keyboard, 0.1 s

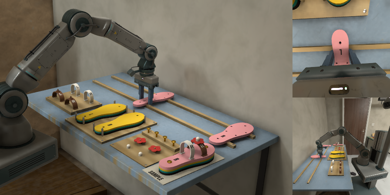R 16 694 1733, 0 100 0, -69 0 73, 47. Base. Camera 719, 1 37 93, 100 -3 0

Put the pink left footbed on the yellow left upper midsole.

> a2 r6 s2 x6
